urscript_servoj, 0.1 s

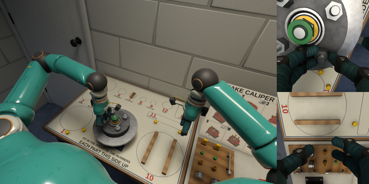R joints 115 88 -58 117 114 -105 59, 420 -265 211, -1 0 -100, 100 3 -1, 28, tips 0 -23 145, 12 22 147, -12 22 146. L joints 119 57 -66 129 -74 93 -68, 352 71 130, 1 0 -100, -98 -20 -1, 14, tips 0 16 145, 12 -14 146, -12 -15 147. Torso joints 374. Base. Camera 21 -227 710, 68 28 -67, 42 -91 5
servoj([2.0003, 1.5402, -1.0044, 2.0368, 1.9864, -1.8314, 1.0241]) # right
rq_move(199) # right
set_thumb([0.000, -0.023, 0.145]) # right
set_index([0.012, 0.022, 0.147]) # right
set_middle([-0.012, 0.022, 0.146]) # right
servoj([2.0833, 0.9900, -1.1568, 2.2566, -1.2996, 1.6227, -1.1856]) # left
rq_move(227) # left
set_thumb([0.000, 0.016, 0.145]) # left
set_index([0.012, -0.014, 0.146]) # left
set_middle([-0.012, -0.015, 0.147]) # left
set_torso([0.374])
set_base([0.000, 0.000, 0.0000])

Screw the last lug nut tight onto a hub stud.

set_middle([-0.012, 0.021, 0.146]) # right
servoj([2.0733, 0.9900, -1.1425, 2.2573, -1.3000, 1.6330, -1.2899]) # left
rq_move(228) # left
set_thumb([0.000, 0.017, 0.145]) # left
set_index([0.012, -0.015, 0.146]) # left
set_middle([-0.012, -0.016, 0.147]) # left
set_base([0.000, 0.000, 0.0001])
